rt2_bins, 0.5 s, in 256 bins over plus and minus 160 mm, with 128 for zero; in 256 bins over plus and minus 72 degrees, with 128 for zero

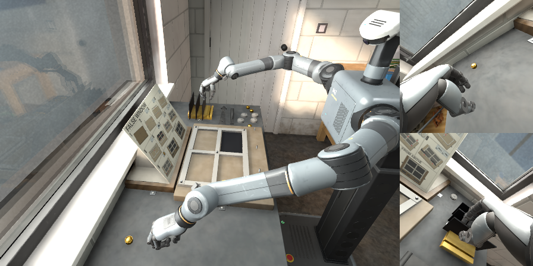R 679 -377 115, 0 1 -100, 100 -1 0, 18, tips 17 30 123, 25 64 125, 6 64 125, -13 40 67. L 720 474 26, 2 0 -100, -97 -26 -2, 33, tips 17 -22 123, 26 -72 125, 6 -71 125, -13 -40 67. Base. Camera 556 860 718, 11 -81 -57, -99 -13 -1

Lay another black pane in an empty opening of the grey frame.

0 145 85 124 128 128 128 206 128 128 128 128 128 128 128 128 128 128 128 128 128 128 128 128 128 128 168 128 128 128 128 128 128 128 128 128 128 128 128 128 128 128
